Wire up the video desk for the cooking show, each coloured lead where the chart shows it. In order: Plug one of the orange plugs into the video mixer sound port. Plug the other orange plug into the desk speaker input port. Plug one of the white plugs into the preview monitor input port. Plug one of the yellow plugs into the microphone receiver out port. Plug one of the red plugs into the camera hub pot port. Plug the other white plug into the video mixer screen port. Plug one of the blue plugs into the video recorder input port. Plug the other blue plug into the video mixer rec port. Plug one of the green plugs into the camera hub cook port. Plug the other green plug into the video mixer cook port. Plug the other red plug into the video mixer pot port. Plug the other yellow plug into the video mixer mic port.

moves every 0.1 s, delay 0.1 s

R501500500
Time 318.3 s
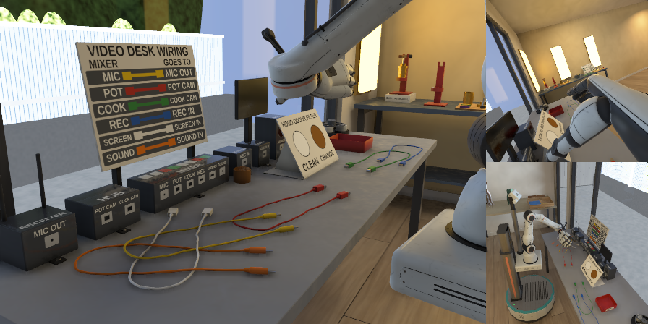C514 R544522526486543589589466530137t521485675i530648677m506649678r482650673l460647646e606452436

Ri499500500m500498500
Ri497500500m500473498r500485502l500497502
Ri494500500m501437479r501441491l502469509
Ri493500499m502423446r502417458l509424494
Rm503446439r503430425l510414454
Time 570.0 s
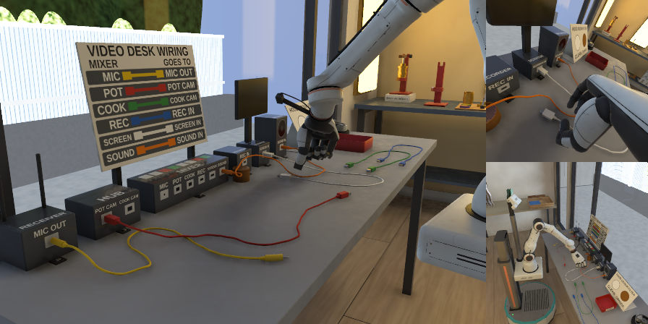C514 R544585561478597508535500594017t524540654i524594656m509561605r486557594l470556585e616457478

R480513503496504489500
R485515502498502493500
R491515502499501497500
R497512501
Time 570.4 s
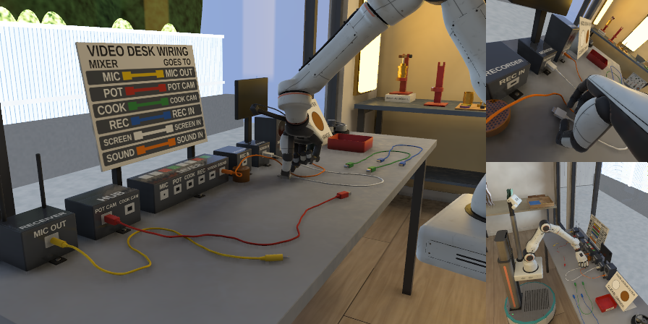C514 R537592562491600504540500592017t524540654i524594656m509561605r486557594l470556585e602464484

R499509500
R500505500
hold
Ri500500501
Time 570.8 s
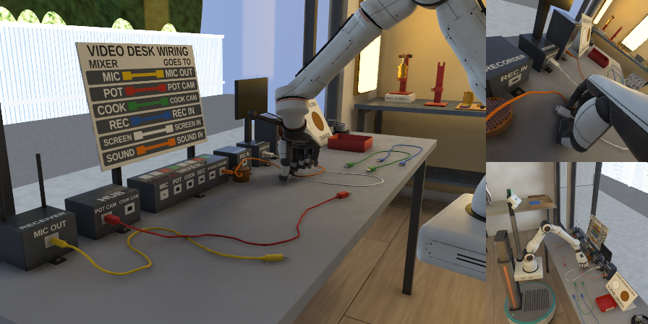C514 R536594563491600505540499592017t524540654i524594655m509561605r486557594l470556585e600466486

Ri500500502
Rt500502500i500499502
Rt500504500i500497501
Rt500504500i500496501
Rt500503500
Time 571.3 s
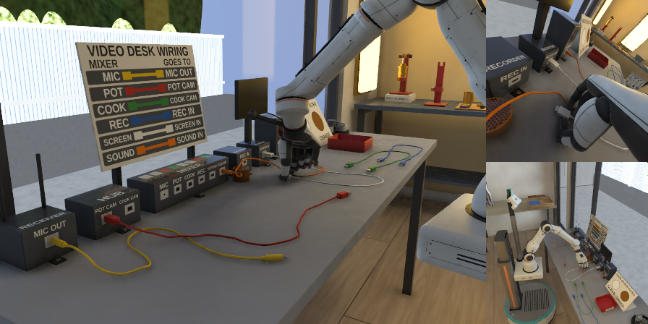C514 R536594563491599505540499592014t524542655i524593656m509561605r486557594l470556585e600466485

R500503499t500502500i500501500
Rt500502500i500501500
Rt500502500
Rt500503500i500501501
hold
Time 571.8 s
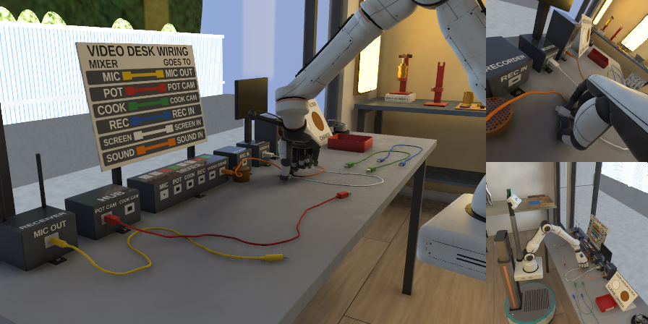C514 R536594563491599505540499592011t524545655i524593656m509561605r486557594l470556585e599466485

Rt500502500
Rt500502500
Ri500501501
Rt500502500
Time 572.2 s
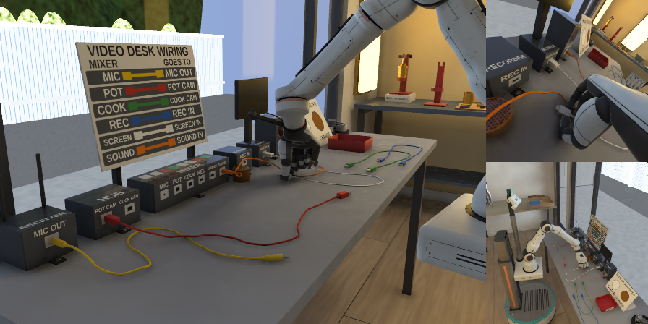C514 R536594563491599505540499592008t524548655i524593656m509561605r486557594l470556585e599466485

hold
Rt500502500
hold
Rt500502500
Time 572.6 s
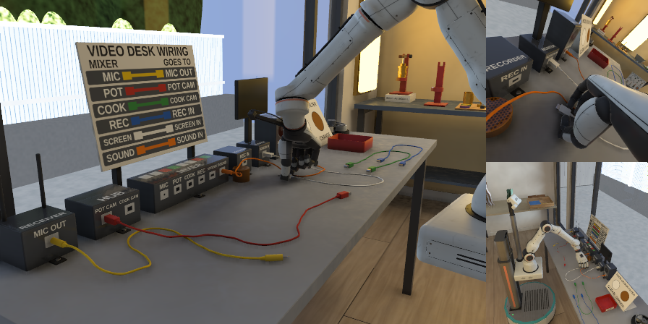C514 R536594563491599505540499592006t525550655i524593655m509561605r486557594l470556585e599466485

hold
hold
Rt500501500
Rt500501500
Rt500502500
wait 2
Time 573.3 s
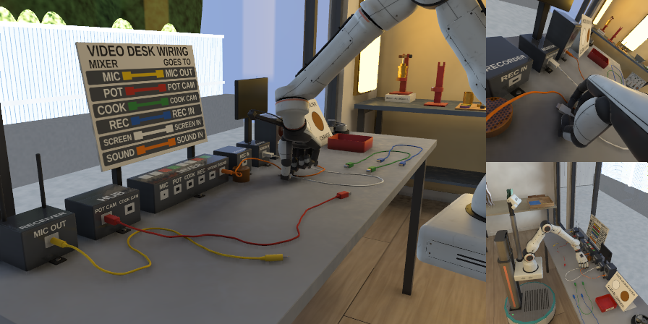C514 R536594563491599505540499592005t525552655i524593655m509561605r486557594l470556585e599466485

Rt500500498i500498500
Rt501507495i502490497m500500496r500500496l500500497
Rt502515492i503484494m500499495l501500496
Rt502516492i503483493r500500496
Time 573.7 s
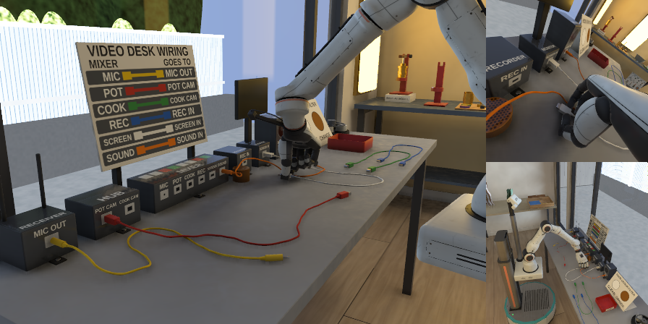C514 R536594563491599505540499592002t525553653i525591655m509561603r486557592l470556583e599466485

Rm500500495r500500496l501501496
Ri503484494m500500495r500500496
Rr500501496l501501497
Rt502516491m500500496r500501496l500501497
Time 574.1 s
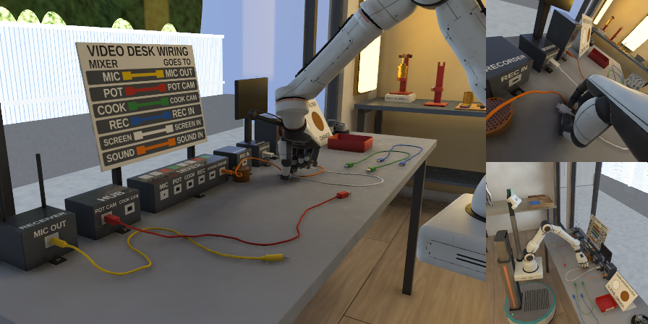C514 R536594563491599505540499592001t525554654i525591654m509561596r486557587l470557578e599466486

Ri502483493m500500496r500501496l500501497
hold
R501496499m500501497r499501497l500501497
R501484499
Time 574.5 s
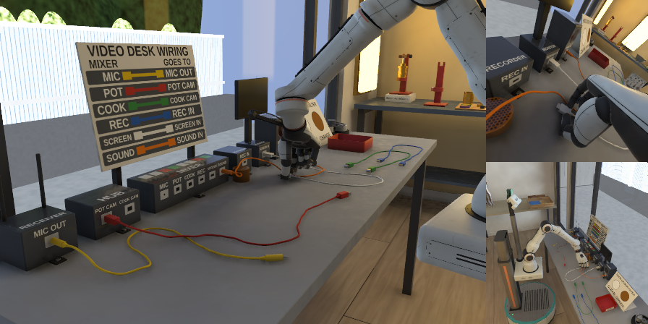C514 R536594563491599505540499592001t525554654i525591655m509561592r486558583l470558575e599466486

R500472493501500501500
R497463483502499503500t502517491m500502498r500502498l500501499
R494469470502498504500
R490482459501498504500
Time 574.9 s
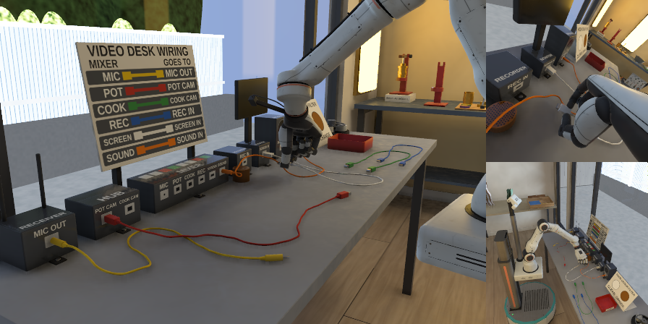C514 R535582558488599507539499592002t525554654i525590655m509563590r486560580l469559572e605462481

R484495455501498504500
R478499455501498505500
R472500458501498505500
R468500461501498505500
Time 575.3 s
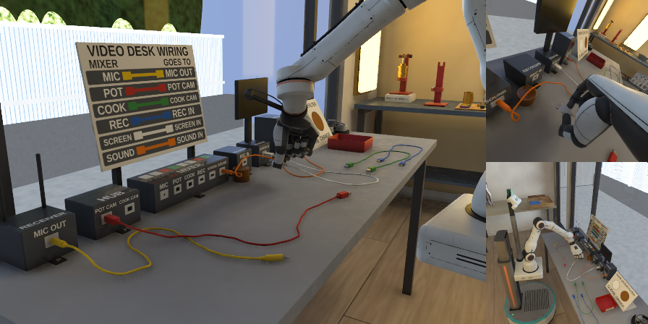C514 R526579539481598509537499593002t525554654i525590655m509564589r486560580l469559572e609459472

R463500465500498505500
R461499469500498505500
R461499480500498505500
R461499494500498504500
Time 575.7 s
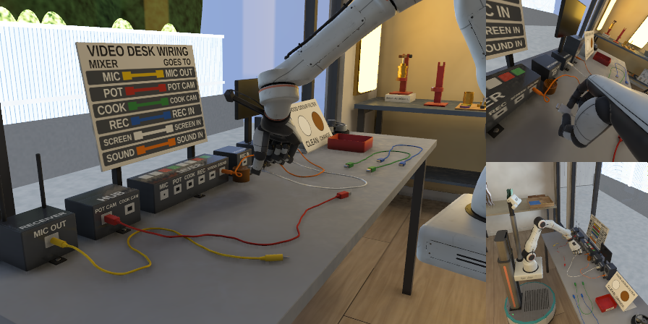C514 R510579525474596510534499594002t525554654i525590655m509564589r486560580l469559572e602461468

R468502504500499503500
R477506508
R488506507
hold
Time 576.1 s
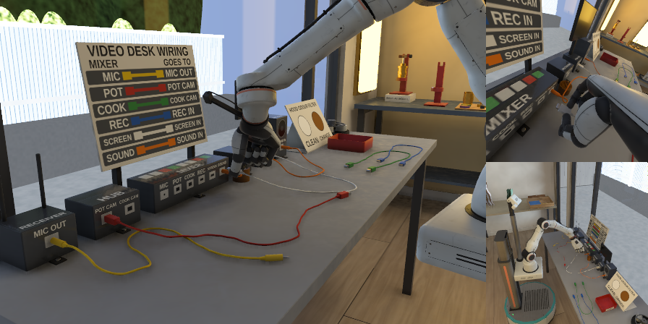C514 R497580526472595511534500594002t525554654i525590655m509564589r486560580l469559572e593466469

hold
hold
R501499500
R500500500
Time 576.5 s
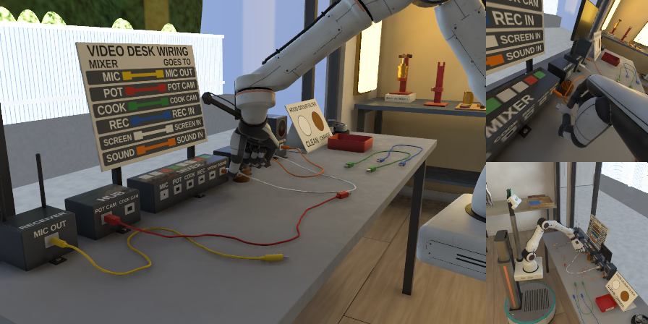C514 R496581527471595510533500594002t525554654i525590655m509564589r486560580l469559572e592467469

R497501501500503498500
R494503503500506494500
R491506504499509492500
R489508505499511490500
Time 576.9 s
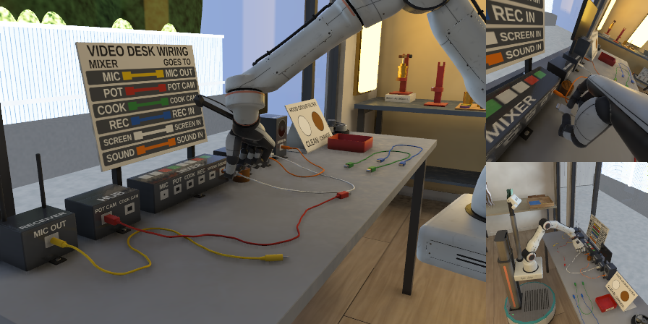C514 R494582528477597512539498592002t525554654i525590655m509564589r486560580l469559572e588470470

R488508505499511490500
R489506504499509491500
R490503505499506494500
R492501505499503497500
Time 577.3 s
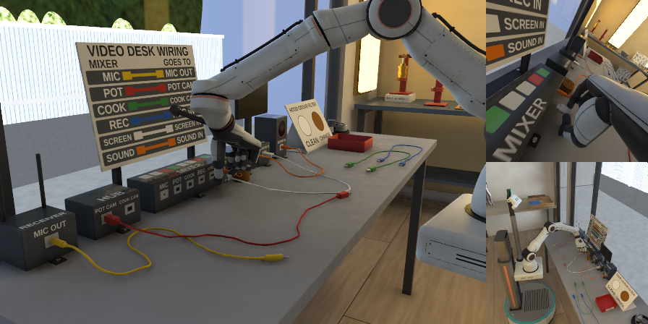C514 R490586529493599512552493585002t525554654i525590655m509564589r486560580l469559572e575483472

R496500504500501500500
hold
hold
hold
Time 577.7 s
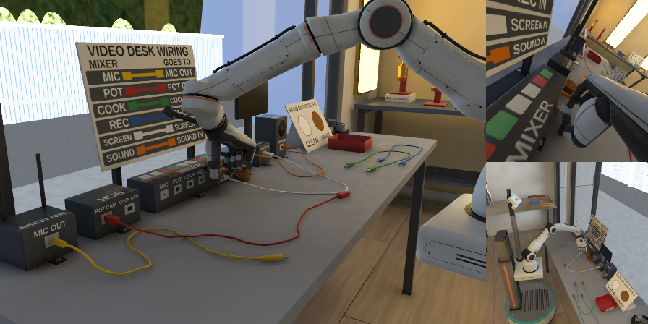C514 R488586531494599512553493584002t525554654i525590655m509564589r486560580l469559572e571488473

R500499500500501500500
R498498501
R498499502
R498499502
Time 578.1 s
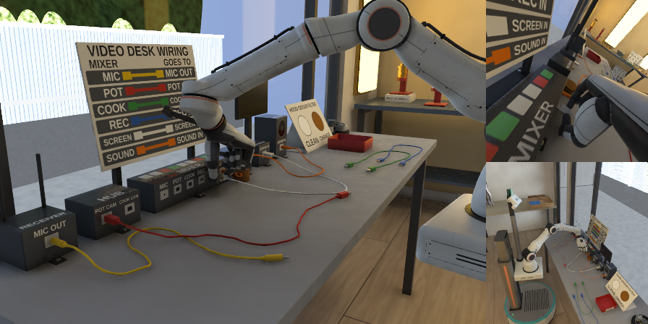C514 R487586531495599512554493584002t525554654i525590655m509564589r486560580l469559572e571488473

R499499502
R499498502
R499498502
R499499501
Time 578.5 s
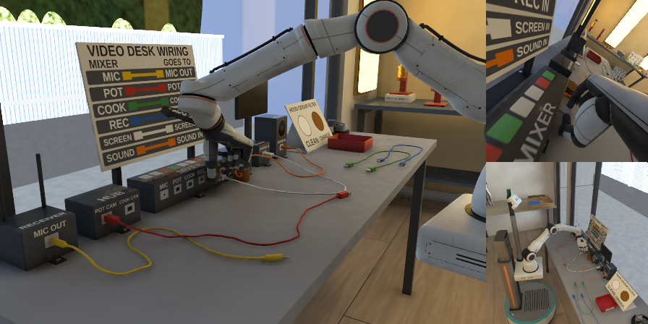C514 R486586532495599512554493584002t525554654i525590655m509564589r486560580l469559572e570489474

R499499501
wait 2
R499499501
R498499502500500500500
R497498502500501500500
